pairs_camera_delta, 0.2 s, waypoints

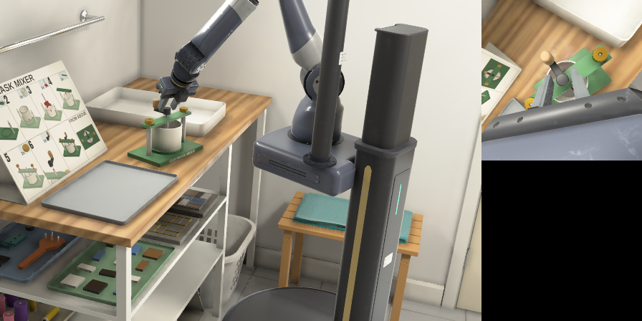R -221 -164 1995, -39 53 75, 83 -16 54, 32. Base. Camera 769, 7 -92 -38

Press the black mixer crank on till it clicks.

position x=+1 y=-13 z=-6 | base forward=+0 left=+0 turn_left=+0.0
